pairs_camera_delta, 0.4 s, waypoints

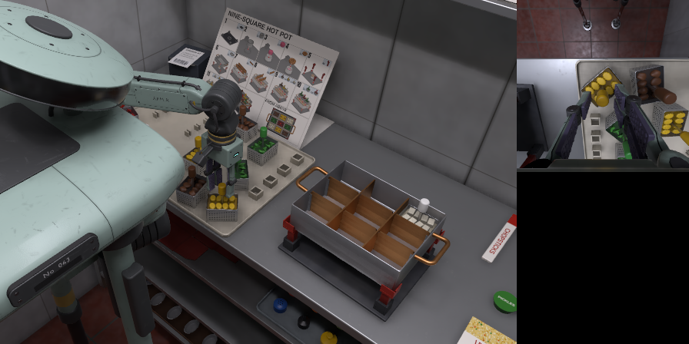R -87 33 1226, -5 75 66, -77 -45 46, 38. Base. Camera 945, 4 -75 -66

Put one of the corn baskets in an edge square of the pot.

position x=-1 y=+9 z=+7 rotation rx=+0.1 ry=+0.1 rz=-0.1 | base forward=+0 left=+0 turn_left=+0.0
